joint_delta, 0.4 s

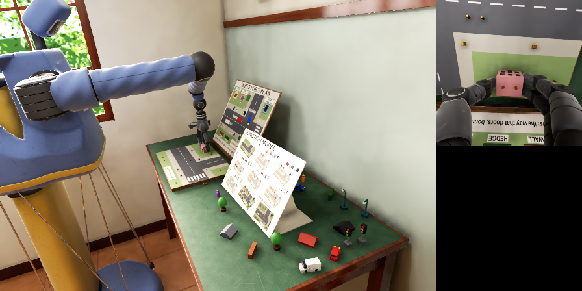R joints 94 -5 -112 85 -67 5 87, 695 243 55, 1 1 -100, -6 100 1, 45, tips 0 -34 176, 15 34 178, -15 34 178. Torso joints 762. Base. Camera 384 -1256 702, 23 89 -39, 95 -29 -10

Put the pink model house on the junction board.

R500500500501499500500508t500495500i500504500m500505500 B500500500
